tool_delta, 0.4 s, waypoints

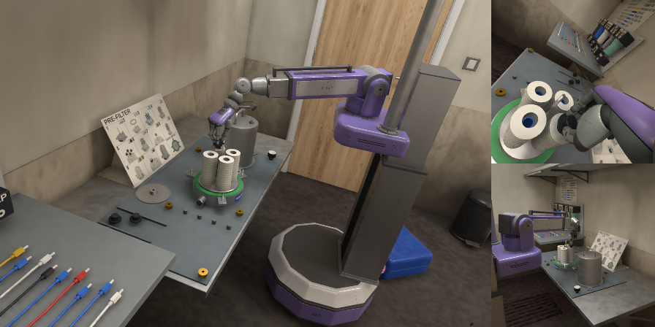R -20 622 1273, 0 100 -2, -68 -2 -74, 18, tips 15 31 122, 24 64 123, 6 66 122, -8 28 64, -17 31 57. Base. Camera 1555, 7 49 87, 99 -14 0

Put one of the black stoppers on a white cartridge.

R500499504498498500485t502515494i499492498m500494498r500500498l501499502 B500500500
